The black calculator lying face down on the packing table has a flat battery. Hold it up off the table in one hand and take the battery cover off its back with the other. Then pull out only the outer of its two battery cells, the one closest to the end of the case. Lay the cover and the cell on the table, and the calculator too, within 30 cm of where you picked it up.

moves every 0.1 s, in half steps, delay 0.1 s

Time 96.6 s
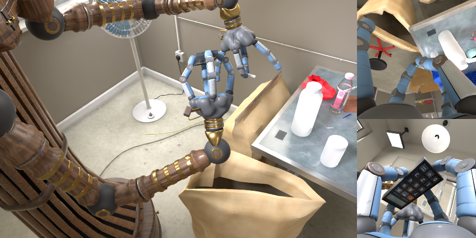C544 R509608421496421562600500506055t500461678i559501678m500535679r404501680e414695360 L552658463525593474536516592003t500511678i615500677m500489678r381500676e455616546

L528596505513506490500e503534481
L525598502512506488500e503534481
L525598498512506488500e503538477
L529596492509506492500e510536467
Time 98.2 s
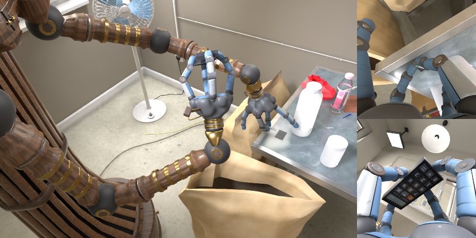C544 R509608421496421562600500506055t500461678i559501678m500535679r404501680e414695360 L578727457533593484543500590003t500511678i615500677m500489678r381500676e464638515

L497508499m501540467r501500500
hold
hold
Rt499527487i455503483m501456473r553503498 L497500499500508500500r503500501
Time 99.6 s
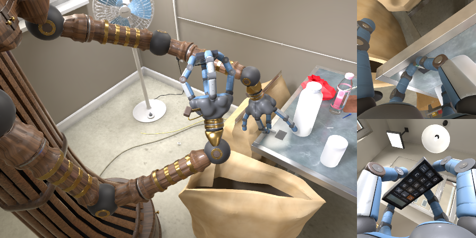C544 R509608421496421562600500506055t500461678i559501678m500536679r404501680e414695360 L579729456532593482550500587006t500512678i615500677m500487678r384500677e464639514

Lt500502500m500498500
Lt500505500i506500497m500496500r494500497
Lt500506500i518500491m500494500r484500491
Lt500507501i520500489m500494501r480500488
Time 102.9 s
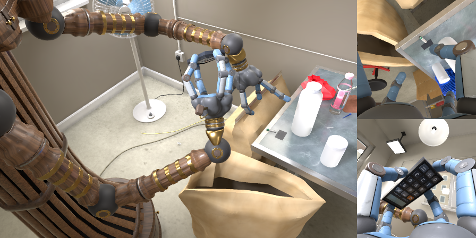C544 R511608422498421561592522532055t500461678i559501678m500536679r404501680e414695360 L560688461534591478550502587084t500552679i646500658m500448679r362500664e455627542

R499498498499486512500 L479396496486502497500r495500496
R500498500500486511500 L476396495486502497500r495500496
R500498500500488511500 L471398493486502497500r495500496
R499498498500488511500 L464400492485502496500r495500496e485480526
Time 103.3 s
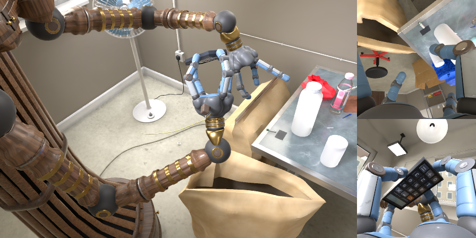C544 R511608422498421561586530541055t500461678i559501678m500536679r404501680e415695359 L555666460536588468551510586084t500552679i646500658m500448679r357500661e451623548

R499498498500488511500 L461402491485502496500e483478527
R499498498499486512500 L458402488485502496500e484482524
R499500498499486513500 L455404487486502497500r498500498e485484522
R501498497501488513500 L451406487486502497500e485488520
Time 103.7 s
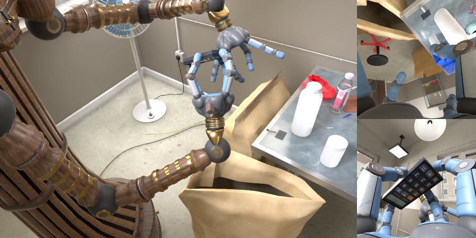C544 R512608422499421562578538550055t500461678i559501678m500536679r404501680e414695359 L546645458539582459552517584084t500552679i646500658m500448679r356500659e447618555

R500498500500488511500 L449408488485502496500e486488517
R500498500500486511500 L447410484485502496500e486490517
R499498498500486511500t499527486i455503482r553501497 L447410484485502496500e486488517
R499498498500488511500 L444412481483502496500
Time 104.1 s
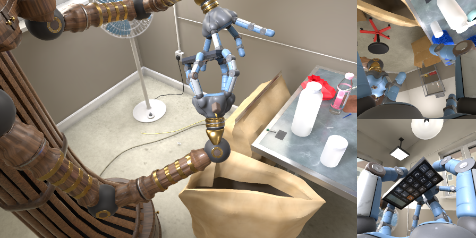C544 R512608423500421561569544557055t500461678i559501678m500536679r404501680e415695359 L535625455542576450553524581084t500552679i646500658m500448679r356500659e443615560

R499498498499488512500 L439414481483502496500
R499498498500490509500 L438418477483502496500
R499498498501492506500 L436422473482502495500e489498509
L433426471480504494500e483508512
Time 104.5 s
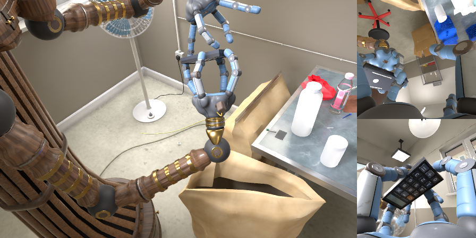C544 R513608423500421562561549562055t500461678i559501678m500536679r404501680e415695359 L522607450544568441554532577084t500552679i646500658m500448679r356500659e439614563

L432430469477504493500e486518504
L435448461473504492500e484540498
L443468455471502493500
L458486459475502493500
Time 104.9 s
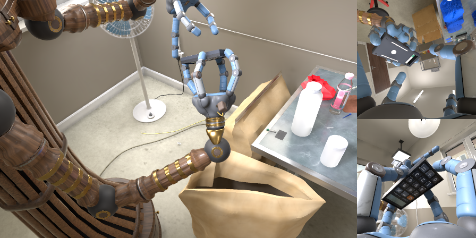C544 R513608423500421562561549562055t500461678i559501678m500536679r404501680e415695359 L509595442546553429558543570084t500552679i646500658m500448679r356500659e436621564

L475498467480504494500
L488502481
hold
hold
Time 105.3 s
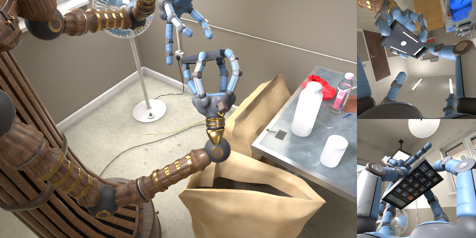C544 R513608423500421562561549562055t500461678i559501678m500536679r404501680e415695359 L506595438547545424560547565084t500552679i646500658m500448679r356500659e434629562

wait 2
L498500496
L498502496
hold
L498498496
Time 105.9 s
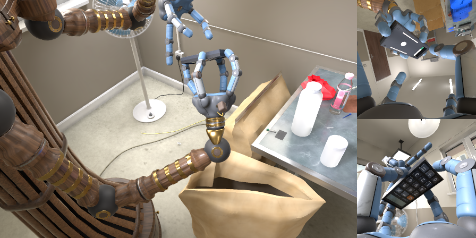C544 R513608423500421562561549562055t500461678i559501678m500536679r404501680e415695359 L506595438546545424560547565084t500552679i646500658m500448679r356500659e434629562

hold
hold
L498508490
L496520482
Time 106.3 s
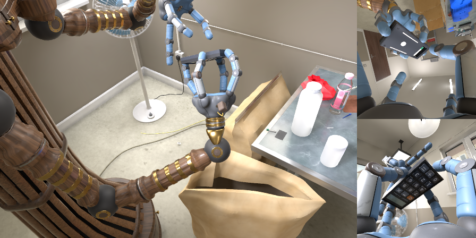C544 R513608423500421562561549562055t500461678i559501678m500536679r404501680e415695359 L506596437546545424560547565084t500552679i646500658m500448679r356500659e434629561

L498530475503500501500
L498536470
L498536470
L497532473502500499500
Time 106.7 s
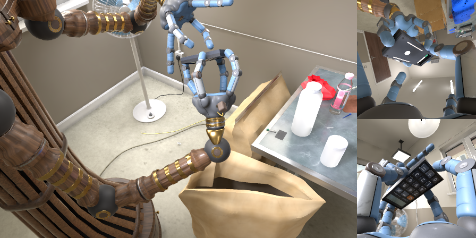C544 R513608423501421562561549562055t500461678i559501678m500536679r404501680e415695359 L506603432546546424560547565084t500552679i646500658m500448679r356500659e435634558

L497524477e505506491
L496518482e504502494
L498512490e503504492
Rt499527487m502456473r553502498 L499508492
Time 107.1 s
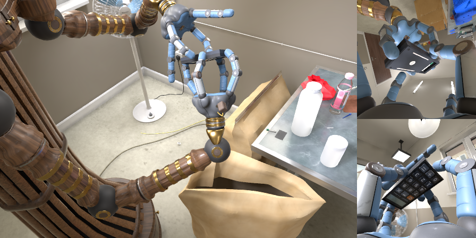C544 R513608423500421562561549562055t500461678i559501678m500536679r404501680e415695359 L506608429546547425560546565084t500552679i646500658m500448679r356500659e435636557

hold
L498500496
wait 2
Lt500494500m500506500r498500498
Lt500489500m500512500
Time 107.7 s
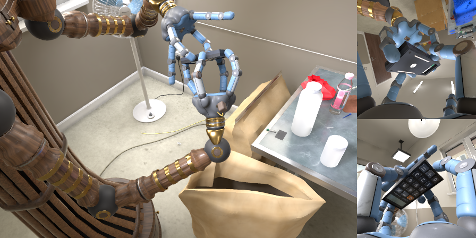C544 R513608423500421562561549562055t500461678i559501678m500536679r404502680e415695359 L506609428546547425560546565082t500551679i646500658m500449679r356500659e435636556

Lt500488500m500512500
Lt500488500m500513500
Lt500488500m500513500
Lt500500499m500509500
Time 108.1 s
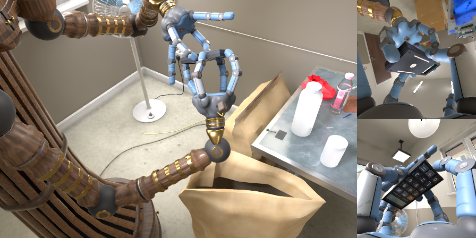C544 R513608423500421562561549562055t500461678i559501678m500536679r404501680e415695359 L506609428546547425560546565058t500538680i646500658m500461680r357500660e435636556

Lt500488494i497500503m500518492r499500499
Lt500476487i494500505m500534480r502500502
Lt500466481i492500506m500544470r506500505
Lt500467482i492500506m500543472r508500507
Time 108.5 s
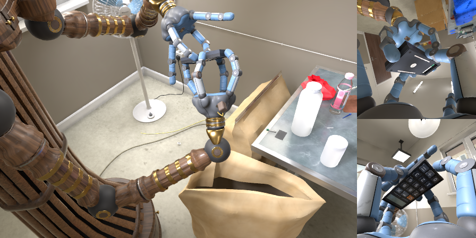C544 R513608423500421562561549562055t500461678i559501678m500536679r404502680e415695359 L506609428546547425560546565055t500538679i641500662m500463679r360500663e436636556

Lt500467482i492500506m500544472r509500507
Lt500467483i492500505m500544473r507500505
Li492500505r505500504
Li492500505
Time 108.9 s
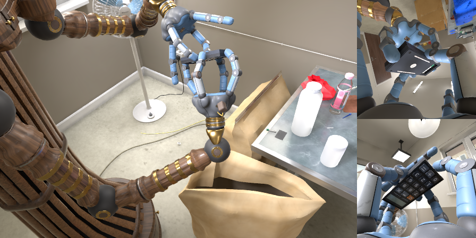C544 R513608423500421562561549562055t500461678i559501678m500536679r404502680e415695359 L506609428546547425560546565055t500538678i631500668m500463679r369500669e436636556

Li492500505
Li492500504
Li492500504
L496498500i493500504
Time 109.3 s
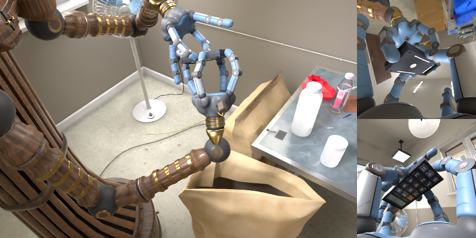C544 R513608423501421562561549562055t500461678i559501678m500536679r404502680e415695359 L506609428546547425560546565055t500538678i622500674m500463679r372500672e436636556

hold
Li496500502
hold
hold
Rt499514494i476502494m501476489r527501502
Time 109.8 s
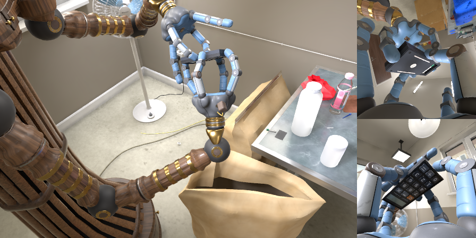C544 R513608423501421562561549562058t500460678i560501678m500537679r402501680e415695359 L506609428546547425560546565055t500537678i616500677m500463679r373500672e435636556

Rt500499500i499500500m500499500r500500501
Ri501500500m500501500r499500500
Rt500499500i501500500m500501500r499500500
Rt500499500i501500500m501501500r499500501
Rt500498500i502500500m501502500r499500501
Rt500485500i509500500m501513499r492499500
Rt500474500i514499500m500524499r491499499
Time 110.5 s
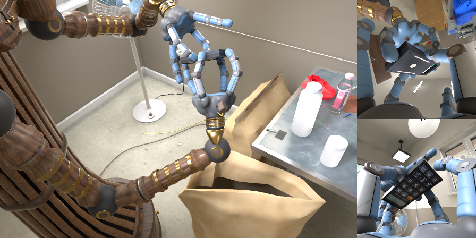C544 R513608423501421562561549562067t500455678i563501678m500541679r398501680e415695359 L506609428546547425560546565055t500538678i616500677m500463679r373500672e435636556

Rt500471500i518499500m500532499
Rt500475500i518499500m500532499
Rt500479501i519500501m500527500
Rt500481501i519500500m500523500
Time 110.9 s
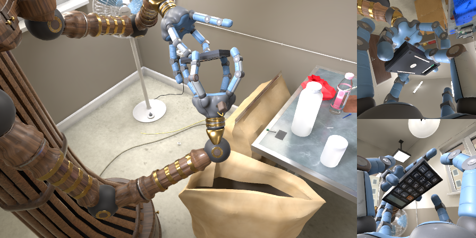C544 R513608423501421562561549562136t500421679i584500679m500577679r391501679e415695359 L506609428546547425560546565055t500538678i616500677m501463679r373500672e435636556

Rt500482500i519500500m500520500
Rt500483500i518500500m500519500
Rt500482500i514500500m500518500
Rt500488501m500514500
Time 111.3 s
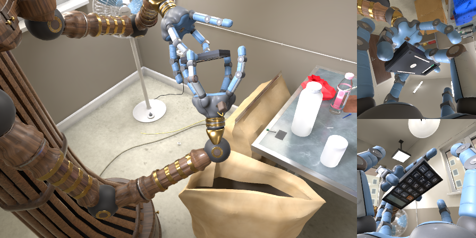C544 R513608423501421562561549562184t500398679i608500679m500602679r391501679e415695359 L506609428546547425560546565055t500538678i616500677m501463679r373500672e435636556

Rt500493500
Rt500497500
Rt500498499
hold
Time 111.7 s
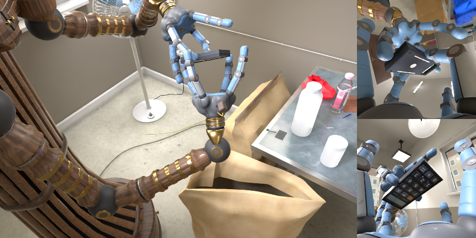C544 R513608423500421562561549562196t500390679i610500679m500610679r391501679e415695359 L506609428546547425560546565055t500538678i616500677m501463679r373500672e435636556

hold
Lt500468483m499544472
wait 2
R497510488 L497490503
R497520479 L498480510
R498532470 L496472517
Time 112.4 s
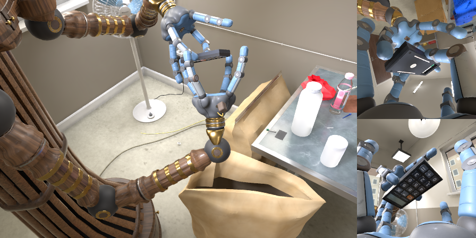C544 R513610422501421562561549562196t500390679i610500679m500610679r391501679e414695358 L506607429546547425560546565055t500538678i616500677m500463679r373500672e435635557

R497540464 L496466521502500499500
R497544458 L502466523504502500500
R496542451 L510474522508504499500
R492534438 L525492522513506499500
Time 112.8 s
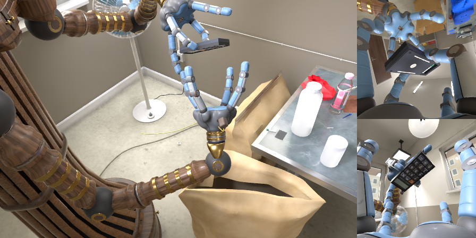C544 R513619414501421562561549562196t500390679i610500679m500610679r391501679e410696357 L506601434546548425560545566055t500538678i616500677m500463679r373500672e436629560

R492528427499498498500 L541512519517508499500
R490522417 L557534515519508498500
R488518409501496497500 L568554510521508497500e523484488
R489516404 L571566508519508498500e523492483
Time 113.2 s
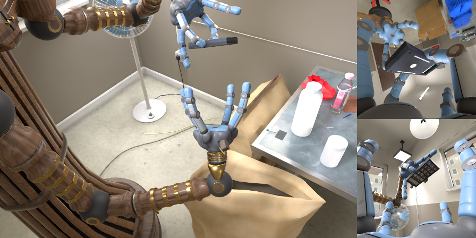C544 R511625397500422562561549562196t500390679i610500679m500610679r391501679e408697354 L517606439542557429565536567055t500538678i616500677m500463679r373500672e440624559

R489514404501498497500 L571570504516506497500e522502480
R487516405500498496500 L569574503514506496500e522508475
R487514412 L566576502514504498500
R489512426501498497500 L564580502514504498500
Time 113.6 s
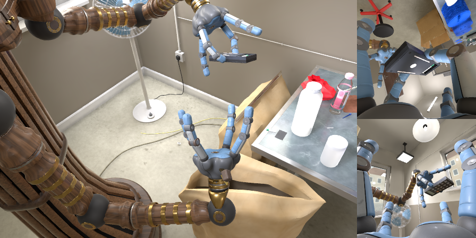C544 R509629377498421562561548563196t500390679i610500679m500610679r391501679e408696350 L533623440538565434570527567055t500538678i616500677m500463679r373500672e444625554

R492508447 L564582501512504497500
R494504472 L561582499512504497500e522514471
L558584498512502497500e524510470
L556584499512502497500e523510468
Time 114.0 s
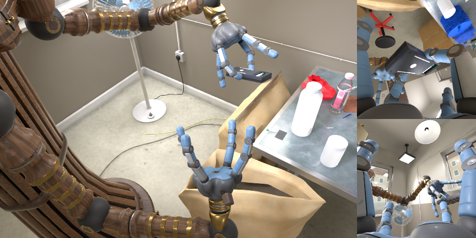C544 R508631367497421562560548564196t500390679i610500679m500610679r391501679e409696349 L547641440536570439573520566055t500538678i616500677m500463679r373500672e449628548

L554588498510504498500
R498498501 L551588497510504498500
L548590494512502497500
L546592495512502497500e525512458
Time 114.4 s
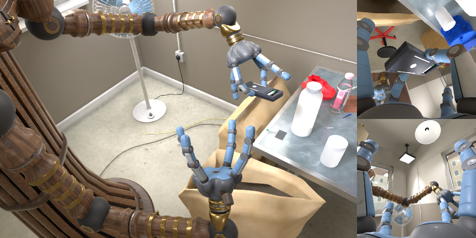C544 R508631368497421561560547564196t500390679i610500679m500610679r391501679e409696349 L559661440535574443575515564055t500538678i616500677m500463679r373500672e453632540

R497498499 L545592493510502498500
L541592495510504498500
L534596494512504497500
L527598492512502497500e521516454
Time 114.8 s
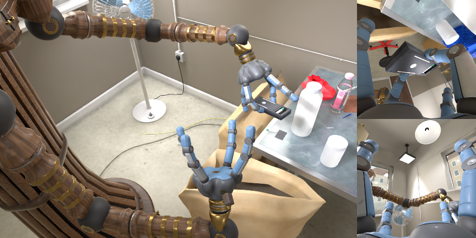C544 R508630368497421561560547564196t500390679i610500679m500610679r391501679e409696349 L569682439533579448578509562055t500538678i616500677m500463679r373500672e458635531

L524598490512502497500
L522596490512504497500
L519590489510502498500
L514580487506500499500
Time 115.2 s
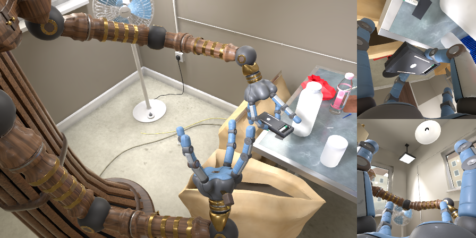C544 R508630368497421561560547564196t500390679i610500679m500610679r391501679e409696349 L575704438532582453580503560055t500538678i616500677m500463679r373500672e461639521

L511568486504500498500
L511558484e515510454
L511552484
L509544485
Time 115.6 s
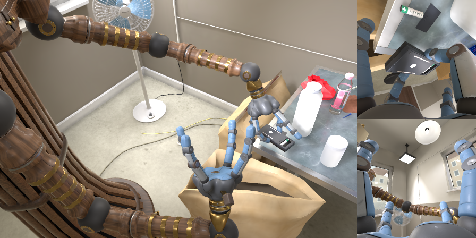C544 R508630367497421561560547564196t500390679i610500679m500610679r391501679e409696349 L578719435532583455580502560055t500538678i616500677m500463679r373500672e463642511

L504538489
L501528493
L498520496
L497512499
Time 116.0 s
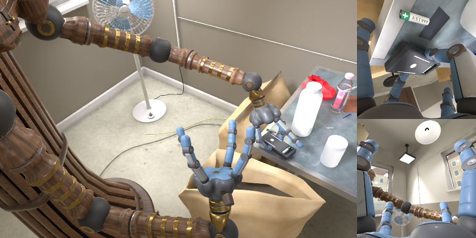C544 R508631367497421561560547564196t500390679i610500679m500610679r391501679e409696349 L579727432532583455580502560055t500538678i616500677m500463679r373500672e464645506

L498506501
hold
hold
hold
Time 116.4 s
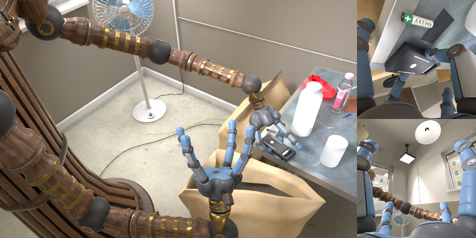C544 R508630367497421561560547564196t500390679i610500679m500610679r391501679e409696349 L580729432533583455580501560055t500538678i616500677m500463679r373500672e464645506

hold
R499498503
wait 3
Lt500483493m500525488r499500499
Lt500499500m500501500r499500500
Lt500501500m500499500
